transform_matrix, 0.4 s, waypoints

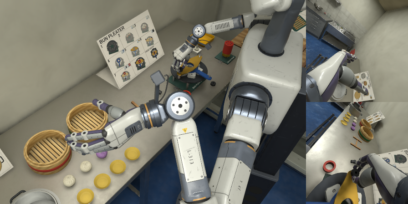R 401 -386 145, 1 0 -100, 58 81 0, 20, tips 15 30 124, 25 65 125, 5 64 125, -10 43 56, -22 41 51. L 438 474 667, 98 -4 -22, -3 -100 4, 96, tips 15 12 123, 21 -106 124, 4 -106 125, -13 -107 122, -28 -104 102. Base. Camera 158 839 1220, 20 -64 -74, -94 -35 4
right matrix: -0.813 0.583 0.005 0.401 0.583 0.813 0.001 -0.386 -0.003 0.004 -1.000 0.145; gripper: 0.020; thumb: 0.015 0.030 0.124; index: 0.025 0.065 0.125; middle: 0.005 0.064 0.125; ring: -0.010 0.043 0.056; little: -0.022 0.041 0.051
left matrix: 0.220 -0.028 0.975 0.438 0.034 -0.999 -0.036 0.474 0.975 0.041 -0.219 0.667; gripper: 0.096; thumb: 0.015 0.012 0.123; index: 0.021 -0.106 0.124; middle: 0.004 -0.106 0.125; ring: -0.013 -0.107 0.122; little: -0.028 -0.104 0.102
base: 0.000 0.000 0.000

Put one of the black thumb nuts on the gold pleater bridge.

right matrix: -0.813 0.583 0.005 0.401 0.583 0.813 0.001 -0.386 -0.004 0.004 -1.000 0.141; gripper: 0.005; thumb: 0.018 0.055 0.115; index: 0.022 0.051 0.120; middle: 0.005 0.052 0.120; little: -0.021 0.041 0.051
